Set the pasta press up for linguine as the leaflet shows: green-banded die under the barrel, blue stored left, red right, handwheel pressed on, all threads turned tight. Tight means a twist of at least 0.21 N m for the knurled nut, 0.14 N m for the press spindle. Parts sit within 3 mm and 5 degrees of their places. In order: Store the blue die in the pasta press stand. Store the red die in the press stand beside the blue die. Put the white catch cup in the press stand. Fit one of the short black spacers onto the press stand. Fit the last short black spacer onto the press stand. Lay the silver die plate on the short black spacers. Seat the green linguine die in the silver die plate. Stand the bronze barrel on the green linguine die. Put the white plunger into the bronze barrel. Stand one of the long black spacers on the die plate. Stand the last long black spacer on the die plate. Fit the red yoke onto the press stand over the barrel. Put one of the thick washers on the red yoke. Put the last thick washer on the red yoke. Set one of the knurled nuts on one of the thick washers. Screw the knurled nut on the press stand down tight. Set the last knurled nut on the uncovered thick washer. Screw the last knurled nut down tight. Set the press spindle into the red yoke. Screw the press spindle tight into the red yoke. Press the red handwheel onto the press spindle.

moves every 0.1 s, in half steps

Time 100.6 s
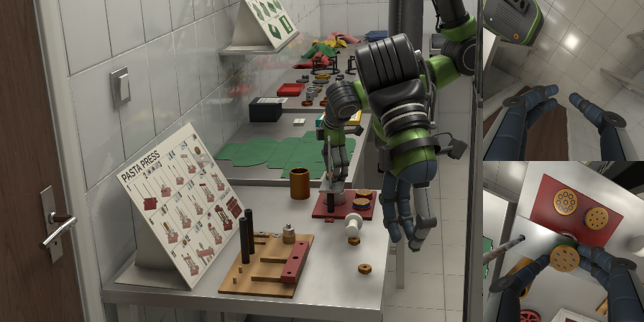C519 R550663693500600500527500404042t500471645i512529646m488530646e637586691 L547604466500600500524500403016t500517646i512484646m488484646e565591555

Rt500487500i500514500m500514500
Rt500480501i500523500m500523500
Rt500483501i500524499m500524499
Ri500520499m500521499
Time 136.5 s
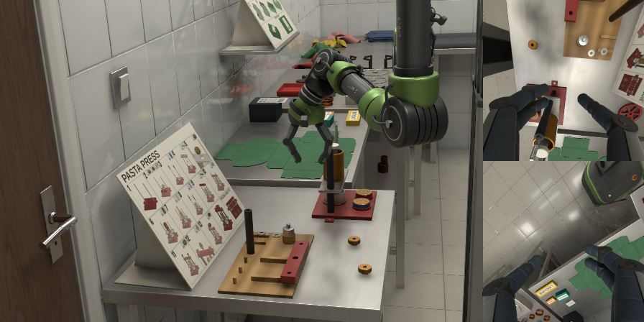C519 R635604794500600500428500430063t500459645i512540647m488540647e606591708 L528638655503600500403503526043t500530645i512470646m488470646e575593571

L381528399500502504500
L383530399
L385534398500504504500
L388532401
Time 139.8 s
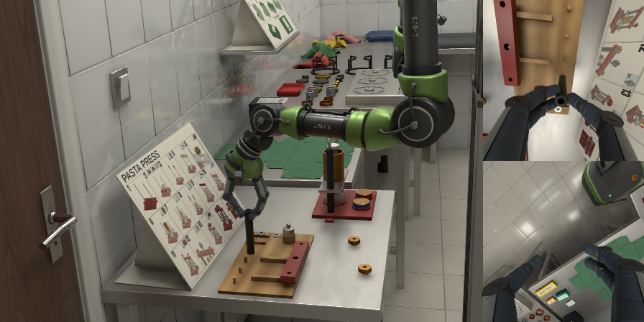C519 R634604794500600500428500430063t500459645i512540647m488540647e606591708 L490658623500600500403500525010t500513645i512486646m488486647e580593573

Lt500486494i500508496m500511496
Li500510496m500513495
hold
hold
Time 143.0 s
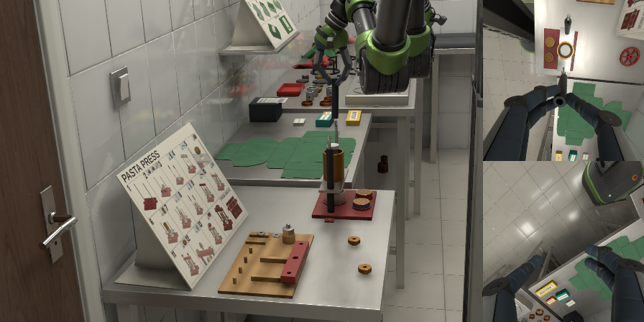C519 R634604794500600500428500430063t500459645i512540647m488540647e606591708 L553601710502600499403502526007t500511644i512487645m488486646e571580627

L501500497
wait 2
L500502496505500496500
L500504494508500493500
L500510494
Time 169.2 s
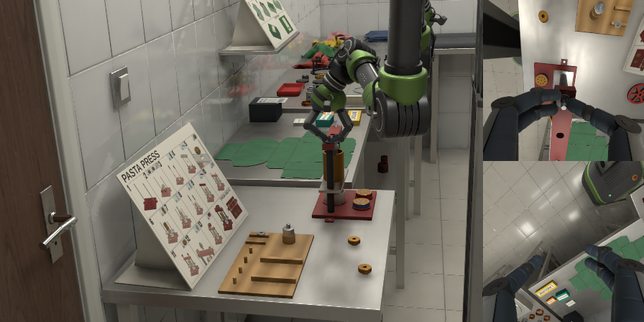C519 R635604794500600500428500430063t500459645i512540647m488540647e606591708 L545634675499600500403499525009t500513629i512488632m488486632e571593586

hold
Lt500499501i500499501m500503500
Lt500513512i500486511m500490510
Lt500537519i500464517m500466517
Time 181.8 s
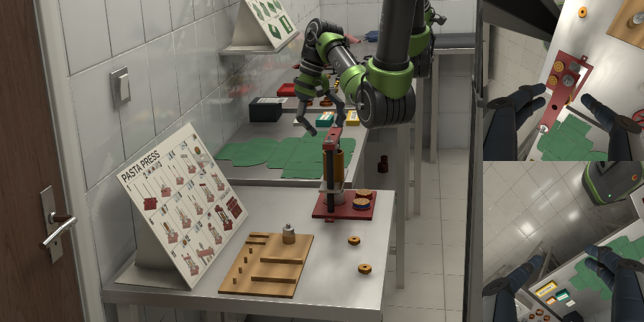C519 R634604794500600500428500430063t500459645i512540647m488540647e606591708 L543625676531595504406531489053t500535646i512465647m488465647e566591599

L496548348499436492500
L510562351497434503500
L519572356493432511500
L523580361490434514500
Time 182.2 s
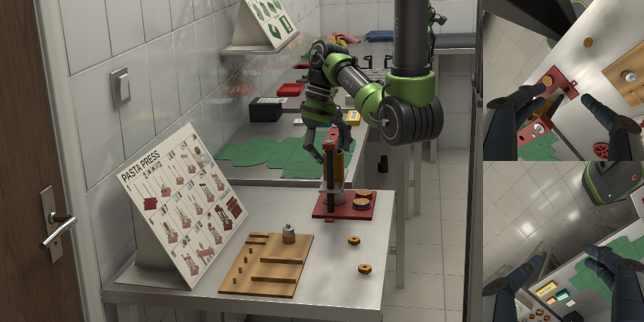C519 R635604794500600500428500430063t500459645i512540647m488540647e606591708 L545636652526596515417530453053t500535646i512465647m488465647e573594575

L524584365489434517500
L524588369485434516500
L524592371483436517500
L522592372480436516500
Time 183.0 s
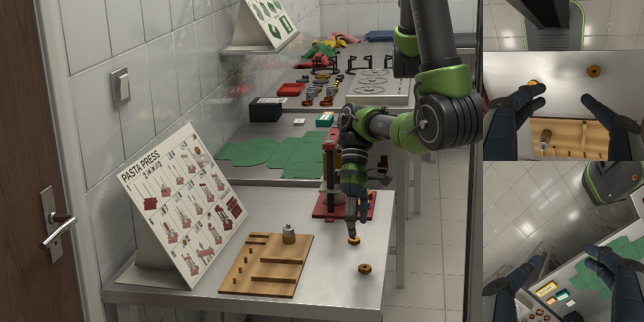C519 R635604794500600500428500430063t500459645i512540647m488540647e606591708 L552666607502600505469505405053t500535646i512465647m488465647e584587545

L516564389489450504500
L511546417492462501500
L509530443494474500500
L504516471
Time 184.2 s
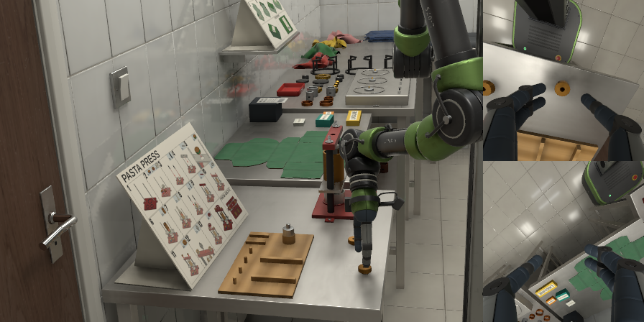C519 R635604794500600500428500430063t500459645i512540647m488540647e606591708 L554674593500600500492500400053t500535646i512465647m488465647e592584541

hold
hold
L501508497t500496500i500505500m500504500
L501518497t500495500m500505500
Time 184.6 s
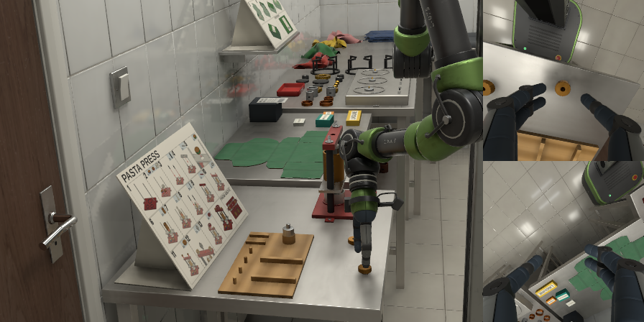C519 R635604794500600500428500430063t500459645i512540647m488540647e606591708 L553675593500600500492500400050t500534646i512467647m488467647e592584541

L501530497t500495500i500506500m500505500
L499538498t500495500i500506500m500505500
L499536498t500494500i500506500m500505500
L499530498t500494500i500506500m500505500
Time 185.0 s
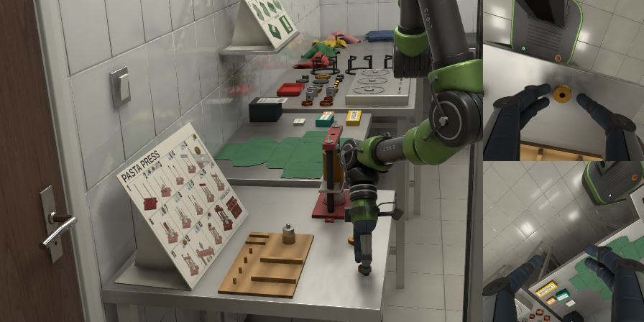C519 R635604794500600500428500430063t500459645i512540647m488540647e606591708 L553681593500600500491500400038t500528646i512474647m488472647e591585543

L501518497t500494500i500506500m500505500
Lt500494500i500506500m500505500
Lt500494500i500506500m500505500
Lt500494500i500506500m500505500
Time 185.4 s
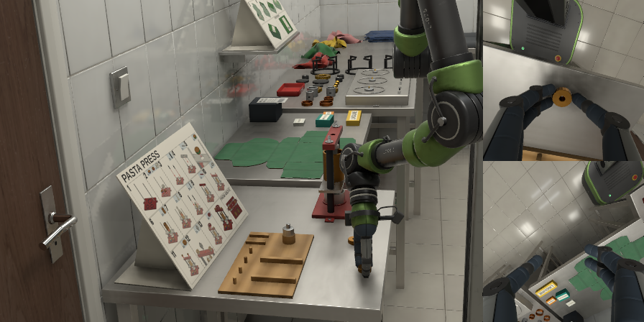C519 R635604794500600500428500430063t500459645i512540647m488540647e606591708 L554682593500600500492500400025t500521646i512480647m488478647e590585544

Lt500494500i500506500m500505500
Lt500500499i500501499m500505500
Lt500493498i500506498m500504499
L500502500t500482492i500515494m500512495
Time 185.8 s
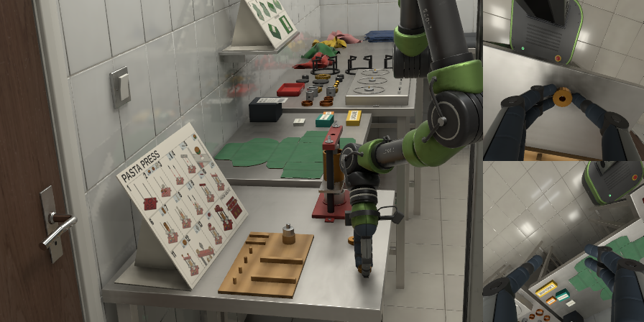C519 R635604794500600500428500430063t500459645i512540647m488540647e606591708 L554682593500600500492500400022t500520646i512481647m488480647e590585544

Lt500472487i500522491m500519492
Lt500478490i500518493m500515494
L499494498t500480491
L499482498i500519493m500516494
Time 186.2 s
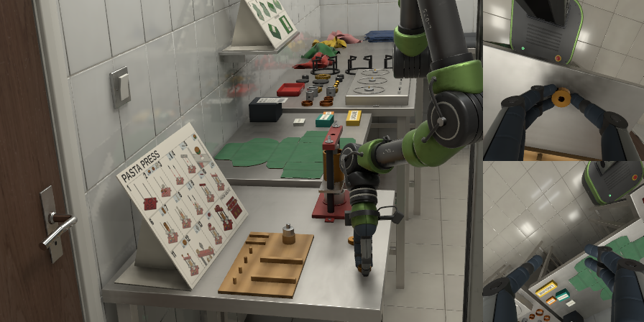C519 R635604794500600500428500430063t500459645i512540647m488540647e606591708 L553682593500600500491500400020t500518645i512481647m488481646e590585544

L500470506503492501500
L504462522506480500500
L510456543513460501500
L515448569522438502500t500478490i500521492m500518493
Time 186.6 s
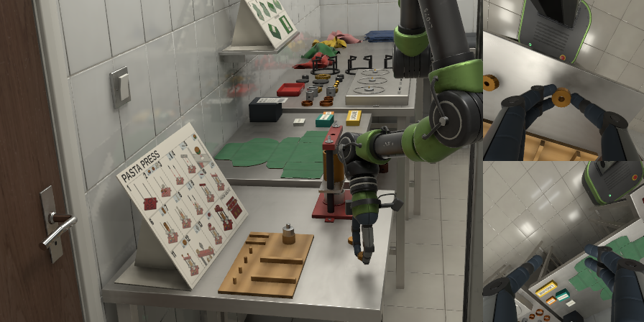C519 R635604794500600500428500430063t500459645i512540647m488540647e606591708 L554676598499600505506505400020t500518645i512481647m488481646e591585543

L520440593527418505500t500475488i500523490m500520492
L523434613531404510500t500473486i500525489m500522490
L526430625530394512500
L526428631527390515500
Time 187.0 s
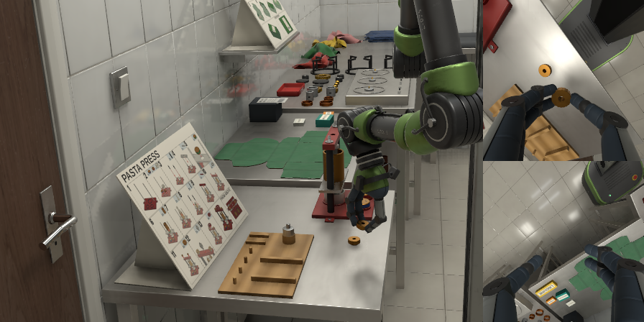C519 R635604794500600500428500430063t500459645i512540647m488540647e606591708 L557665617485597518556523421019t500517644i512481647m488481646e587586543

L527428633520392514500
L526428638512396510500
L525428640508398504500
L521430642503402497500
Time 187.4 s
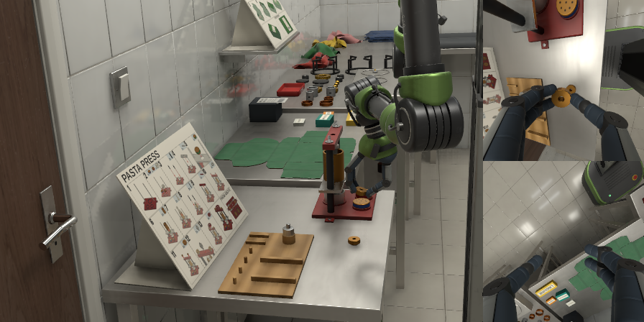C519 R635604794500600500428500430063t500459645i512540647m488540647e606591708 L561653641469595510589533469019t500517644i512481647m488481646e576590553

L517430641501404491500
L513428638500406487500
L509426638503406484500
L505426637506406483500
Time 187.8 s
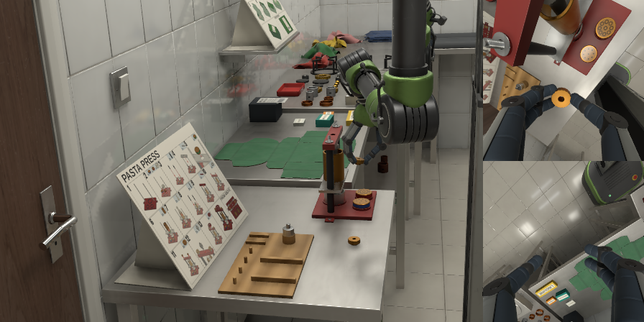C519 R635604794500600500428500430063t500459645i512540647m488540647e606591708 L563641665475597494594526522019t500517644i512481647m488481646e572594576

L499426635508404482500
L495428634512402481500
L487434635514402480500
L477444637519404482500
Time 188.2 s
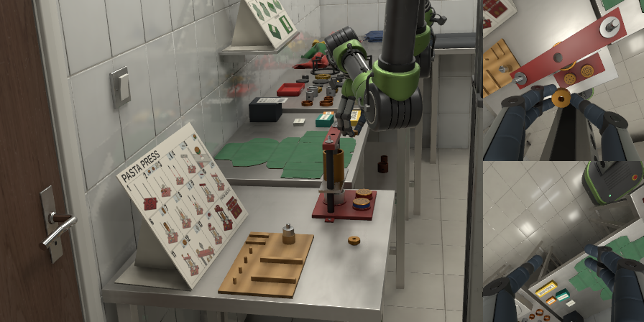C519 R635604794500600500428500430063t500459645i512540647m488540647e606591708 L562629688490599490569514571019t500517644i512481647m488481646e569592596

L468456630520410486500
L461470613519422489500
L464482586516440492500
L473490559511458496500
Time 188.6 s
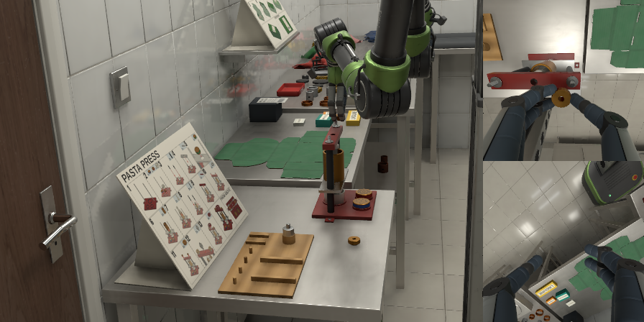C519 R634604794500600500428500430063t500459645i512540647m488540647e606591708 L556624707500600498533502594019t500517644i512481647m488481646e566589608

L483496534508474499500
hold
hold
Lt500474487i500526488m500523490
hold
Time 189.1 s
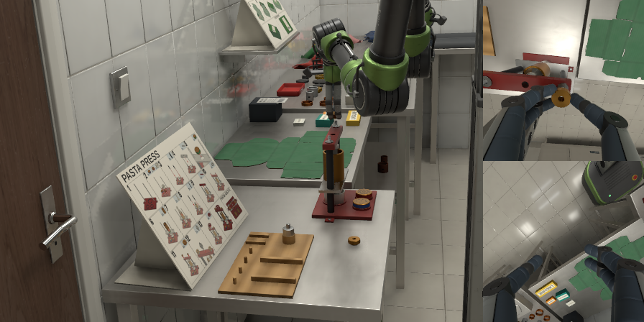C519 R634604794500600500428500430063t500459645i512540647m488540647e606591708 L554624710500600500525500597019t500517644i512481647m488481646e566588610

hold
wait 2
L502498495
hold
hold
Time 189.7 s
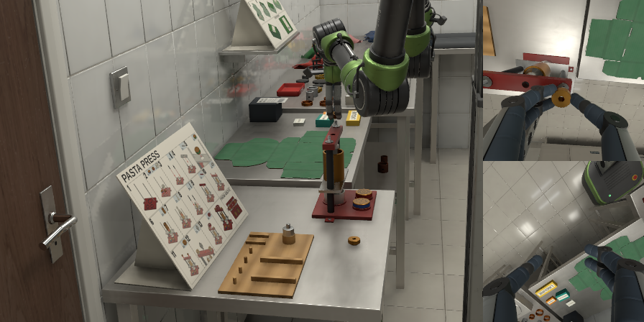C519 R634604794500600500428500430063t500459645i512540647m488540647e606591708 L554624710500600500525500597019t500517644i512482647m488481646e566588610

hold
L502502499
L503504501
L503510501
L502516499
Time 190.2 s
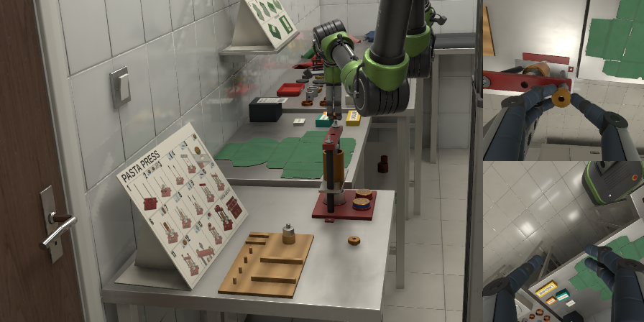C519 R634604794500600500428500430063t500459645i512540647m488540647e606591708 L554625710500600500525500597019t500517644i512482647m488481646e566588610

L501520497
L501518497
L501514497
hold
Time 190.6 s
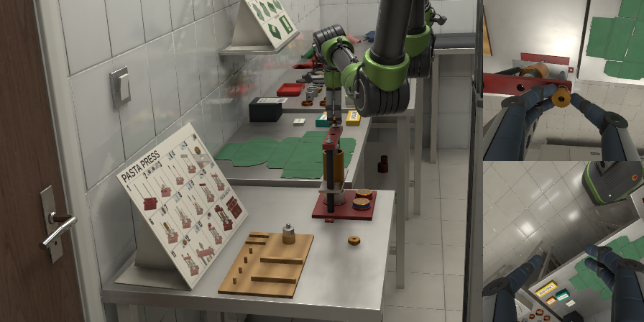C519 R634604794500600500428500430063t500459645i512540647m488540647e606591708 L554628711500600500525500597019t500517644i512482647m488481646e566588610

hold
hold
L501498491t500480491i500519492m500517493
L499498485t500493498i500507498m500506498
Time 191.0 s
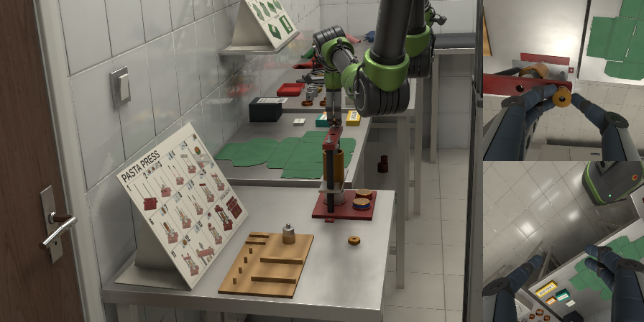C519 R634604794500600500428500430063t500459645i512540647m488540647e606591708 L554629711500600500525500597020t500519645i512483646m488482645e566588610

L497500475t500501500i500499500m500499500
L494500468t500501500i500497501m500497501
L494502462498500501500t500500499i500495501m500495501
L492502462t500498498i500494500m500494500
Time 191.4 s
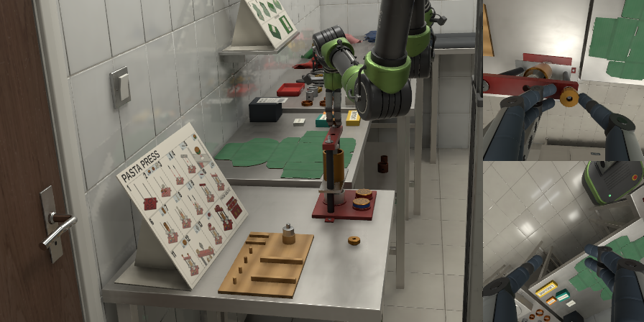C519 R635605794500600500428499430063t500459645i512540647m488540647e606591708 L554628707500600501525499597035t500532647i512480647m488479646e566589606

L495504470t500503498i500487500m500487500
Lt500508498i500480500m500480501
Lt500516498i500474500m500474501
Lt500519498i500476500m500477500
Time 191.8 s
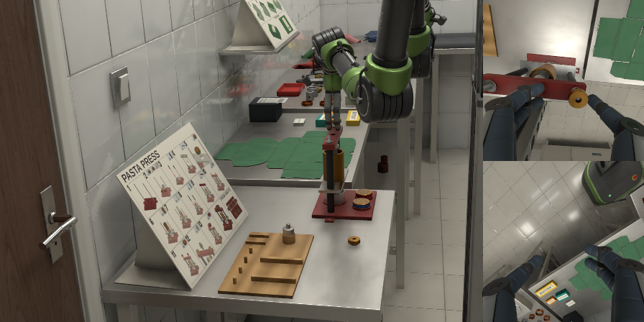C519 R634604794500600500428500430063t500459645i512540647m488540647e606591708 L553629704500600500525500597072t500547645i512459647m488458647e566590604

Lt500518498
Lt500507500
Lt500498501
hold
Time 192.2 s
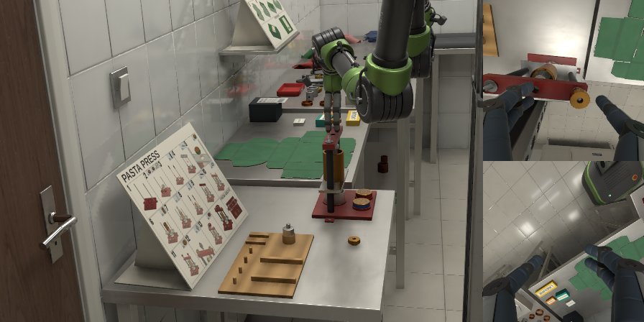C519 R634604794500600500428500430063t500459645i512540647m488540647e606591708 L553629704500600500525500597093t500557645i512447647m488447646e566590604

L502498499t500496501
L502498499
hold
hold
hold
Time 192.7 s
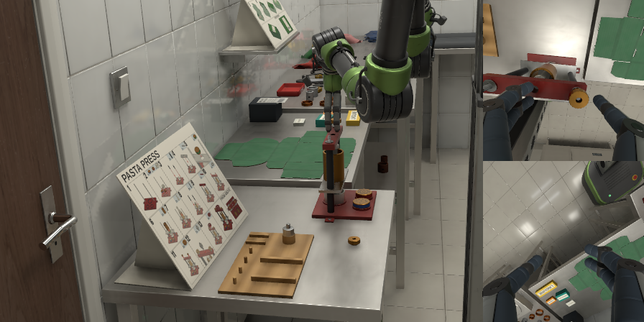C519 R634604794500600500428500430063t500459645i512540647m488540647e606591708 L553629705500600500525500597090t500554645i512447647m488447646e566590605

L498500490
L497500480
L503500473
L512498470503500501500
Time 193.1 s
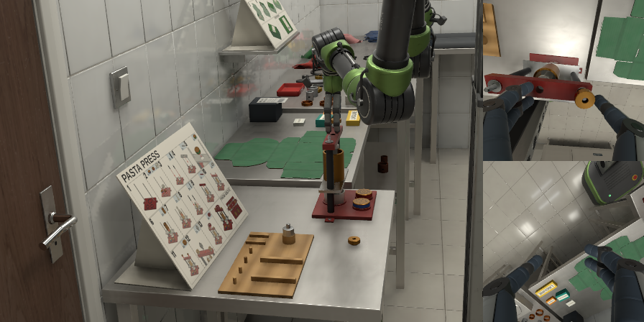C519 R634604794500600500428500430063t500459645i512540647m488540647e606591708 L553629702500600500525500597091t500555645i512447647m488447646e567590603

L521498464
L522500456
L506500447t500496501
L483500444t500494501
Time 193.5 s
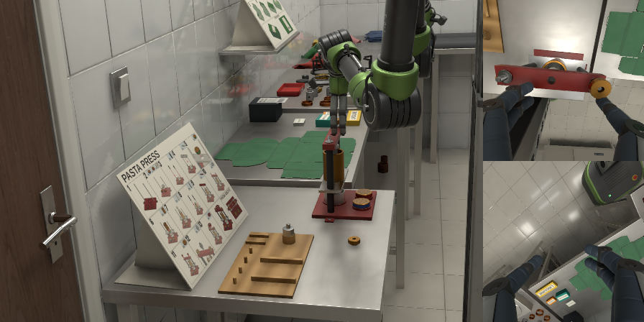C519 R635605794499600500428499430063t500459645i512540647m488540647e606591708 L556629695500600501526499597095t500559645i512447647m488447646e568592596

L457500459t500493501
L438500483t500493501
L438500517t500496500
L456502542t500499500
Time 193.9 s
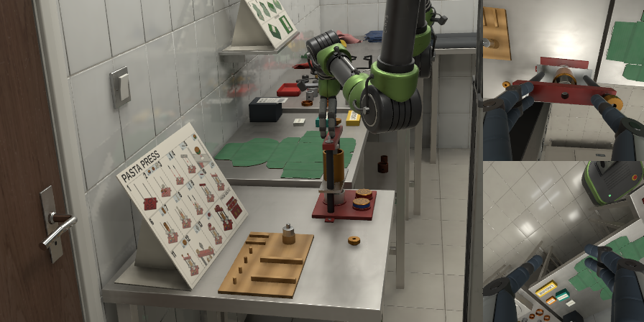C519 R635604794500600500428500430063t500459645i512540647m488540647e606591708 L547629693500600501526499597086t500551646i512447647m488447646e567592594

L489500555t500502500
L520498552500500500500t500505500
L547498534t500506499
L562498507t500506499
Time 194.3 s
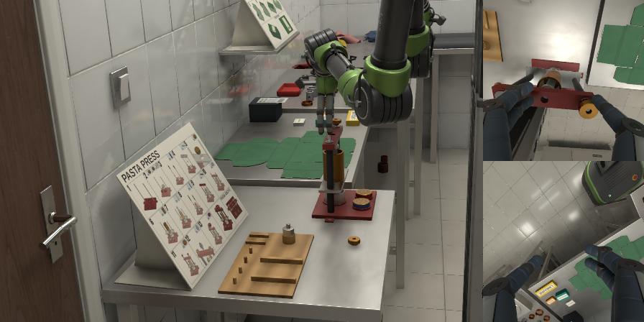C519 R634605794500600500428500430063t500459645i512540647m488540647e606591708 L549629702500600500525500597091t500555645i512447647m488447646e566591602

L560500473t500504499
L543500450
L512500440t500498500
L480500441t500496501
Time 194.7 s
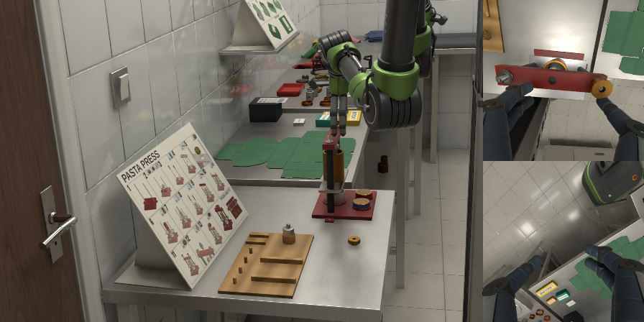C519 R635604794499600500428499430063t500459645i512540647m488540647e606591708 L556629695500600501526499597096t500560644i512447647m488447646e568592596

L454500462t500495501
L438500489t500493501
L438500521t500495501
L457502546
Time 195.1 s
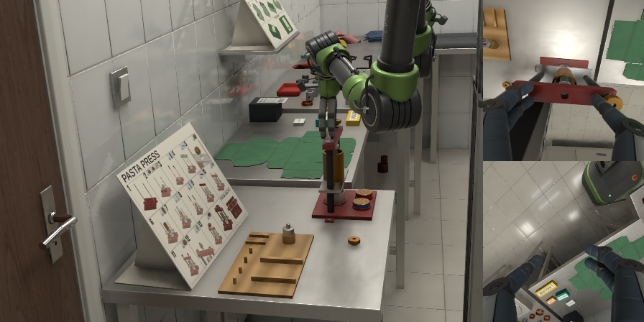C519 R635604794499600500428500430063t500459645i512540647m488540647e606591708 L547629693500600501526499596086t500550646i512447647m488447646e567592594

L491500557t500502500
L522500552t500505500
L550498530t500507499
L563498504t500507499
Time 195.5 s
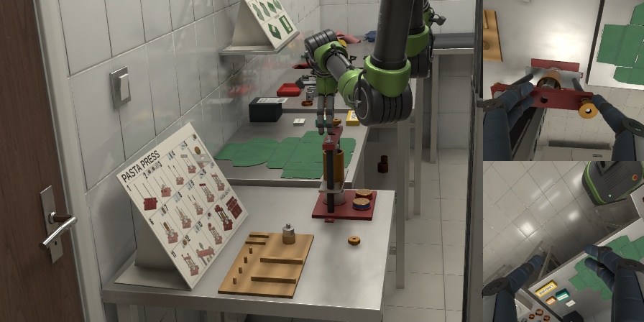C519 R634605794500600500428500430063t500459645i512540647m488540647e606591708 L549630702500600500525500597091t500555646i512447647m488447646e566591602

L560500471t500504499
L540500447
L507500438t500498501
L476500443t500496501
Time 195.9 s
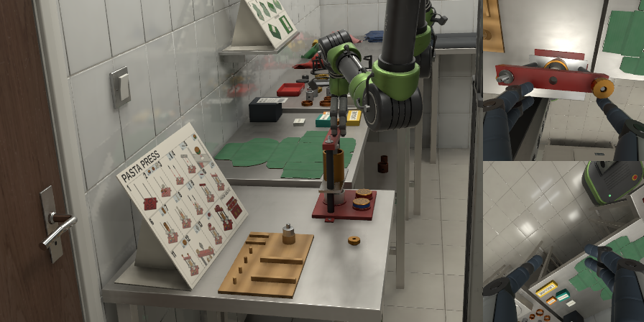C519 R635604794499600500428500430063t500459645i512540647m488540647e606591708 L556630695500600501526499597096t500560645i512447647m488447646e568592595

L451500467t500494501
L438500495t500493501
L440500527
L461500549
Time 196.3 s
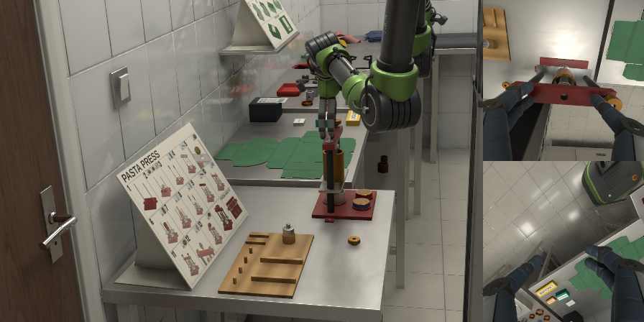C519 R635604794499600500428500430063t500459645i512540647m488540647e606591708 L547630694500600501526499596085t500549646i512447647m488447646e567592595

L496500557
L525498550t500505499
L553498527t500507499
L566498499t500507499
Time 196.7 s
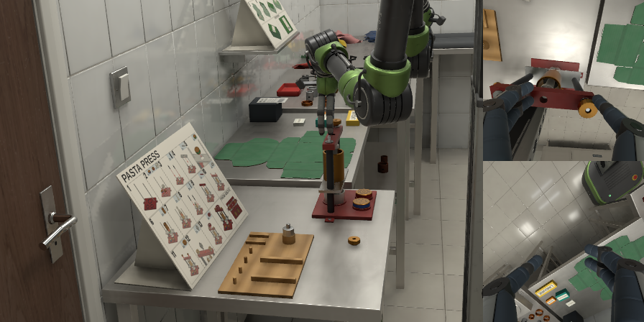C519 R634605794500600500428500430063t500459645i512540647m488540647e606591708 L549630702500600500525500597091t500555645i512447647m488447646e566591602

L561500464t500504500
L539500438
L502500431t500498500
L468500437t500496500
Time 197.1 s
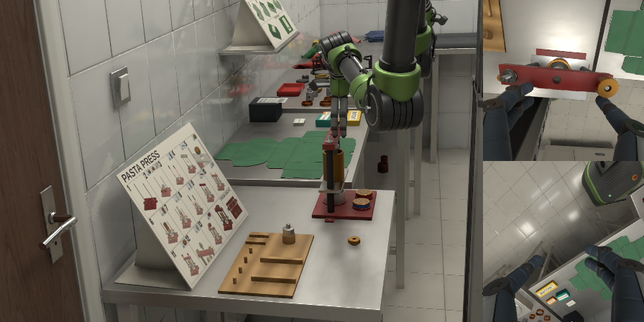C519 R635604794499600500428500430063t500459645i512540647m488540647e606591708 L555630693499600501526499597094t500558645i512447647m488447646e569592594

L445500467t500496500
L437500498t500497500
L448500532
L469500554
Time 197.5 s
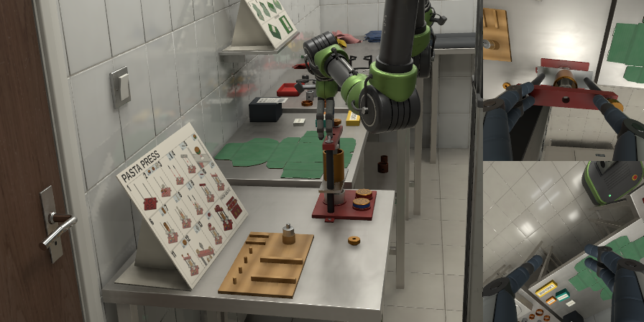C519 R634604794500600500428500430063t500459645i512540647m488540647e606591708 L546630693500600500525500597090t500554645i512447647m488448646e567592594

L498500558
L524498553
L543498540
L549498529
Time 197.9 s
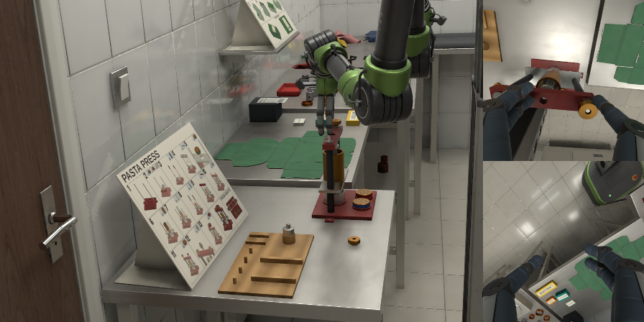C519 R634604794500600500428500430063t500459645i512540647m488540647e606591708 L549630702500600500525500597090t500554645i512447647m488447646e566590602

L540498515t500500501
hold
hold
hold
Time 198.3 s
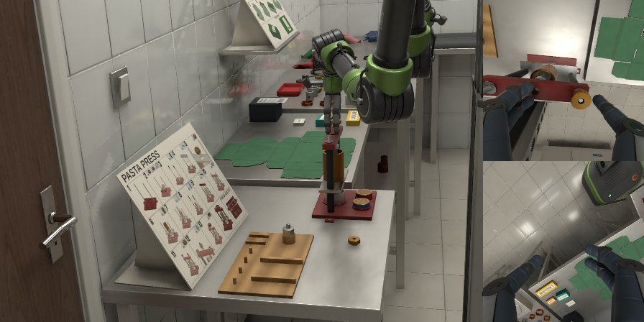C519 R635604794500600500428500430063t500459645i512540647m488540647e606591708 L553630704500600500526500597090t500554646i512447647m488447646e566590603

hold
hold
hold
L500500496
L500500494
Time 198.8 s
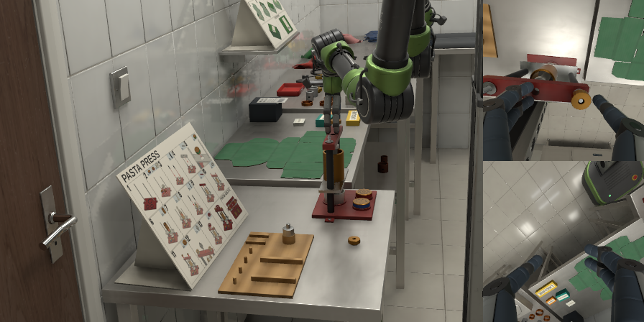C519 R635604794500600500428500430063t500459645i512540647m488540647e606591708 L553630704500600500526500597090t500554646i512447647m488447646e566590603

hold
L500498496
L501498497
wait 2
L500498494
L500496487
